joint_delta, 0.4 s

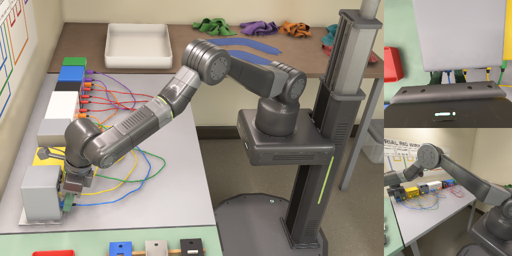R joints -36 71 34 -10 63 40, 747 382 849, 27 0 -96, 0 -100 0, 27. Torso joints 431. Base. Camera 564 1259 1689, -13 -82 -56, -99 11 6

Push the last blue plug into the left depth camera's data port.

R504441542499518493523 B500500500
